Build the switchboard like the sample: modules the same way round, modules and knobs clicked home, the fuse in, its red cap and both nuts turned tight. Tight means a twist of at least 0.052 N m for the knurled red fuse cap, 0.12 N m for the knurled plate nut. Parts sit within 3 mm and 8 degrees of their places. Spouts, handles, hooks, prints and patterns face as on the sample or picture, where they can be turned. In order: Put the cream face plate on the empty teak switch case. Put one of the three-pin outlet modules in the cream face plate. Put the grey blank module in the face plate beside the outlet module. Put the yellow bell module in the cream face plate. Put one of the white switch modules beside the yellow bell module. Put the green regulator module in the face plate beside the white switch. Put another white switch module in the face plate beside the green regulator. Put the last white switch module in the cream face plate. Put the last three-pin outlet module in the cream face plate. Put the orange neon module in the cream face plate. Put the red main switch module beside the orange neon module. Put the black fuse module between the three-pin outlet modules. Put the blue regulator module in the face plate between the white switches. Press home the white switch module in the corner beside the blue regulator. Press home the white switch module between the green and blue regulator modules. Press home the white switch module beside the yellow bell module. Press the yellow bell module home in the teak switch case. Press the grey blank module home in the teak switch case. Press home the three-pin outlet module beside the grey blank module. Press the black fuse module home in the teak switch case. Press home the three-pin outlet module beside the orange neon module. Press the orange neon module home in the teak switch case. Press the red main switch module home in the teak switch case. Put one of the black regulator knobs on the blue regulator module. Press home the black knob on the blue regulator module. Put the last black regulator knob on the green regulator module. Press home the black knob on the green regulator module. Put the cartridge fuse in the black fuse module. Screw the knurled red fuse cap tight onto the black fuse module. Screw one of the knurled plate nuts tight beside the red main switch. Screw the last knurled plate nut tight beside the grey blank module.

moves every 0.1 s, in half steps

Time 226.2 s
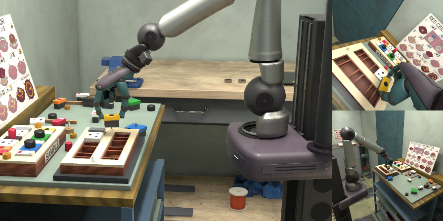C517 R465610597500600500401500488024t515520624i516573625m507545563r490542556l478542551e567512609

R538534521500542500500
R526524513500530500500
R515512508
hold
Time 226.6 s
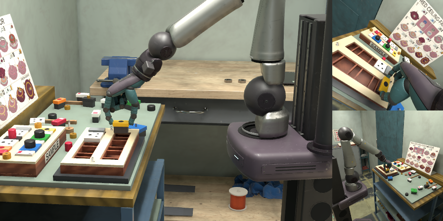C517 R470615599500600500400500508024t515520624i516573625m507545563r490542556l478542551e569512608

hold
hold
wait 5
Rt502517496r499501499
hold
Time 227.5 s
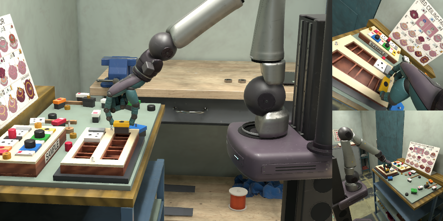C517 R470615599500600500400500509024t515520624i516573625m507545563r490542556l478542551e569512608

hold
R500498503
hold
hold
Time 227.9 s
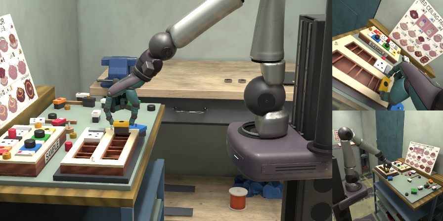C517 R470615599500600500400500509024t516520624i516573625m507545563r490543556l478542551e569512608

hold
R501502501500502503500
R502506504
R503510503
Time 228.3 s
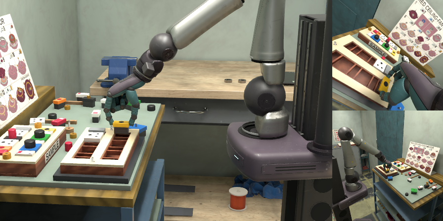C517 R470615600499600500400499509024t516520624i516573625m507545563r490543556l478542551e569512608

R503512503
R501512501
R501510501
R501510501
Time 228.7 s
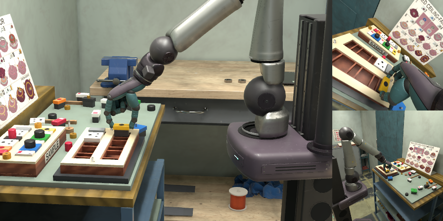C517 R470617600499600500400499510024t516520624i516573625m507545563r490543556l478542551e568512609

R501508501
R501506501
hold
hold
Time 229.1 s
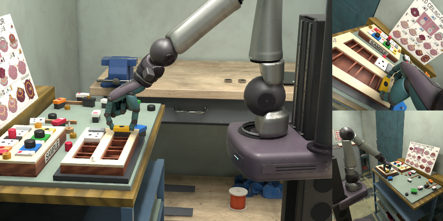C517 R470619600499600500400499510024t516520624i516573625m507545563r490543556l478542551e567512609

hold
R501506501t502520495i502480495
R501512501t503527492i503473492
R501516501t502528492i503472492
R501518501
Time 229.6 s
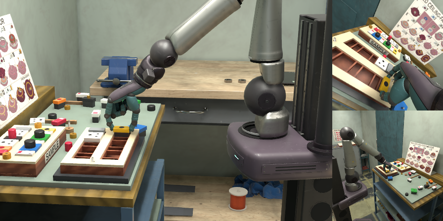C517 R470620600499600500400499510024t516520624i515573625m507545563r490543556l478542551e566512609

Rt503528492
R500514503t502522495i503478495
R500502503t500507499i501492499
R501496501t500499500i500501500
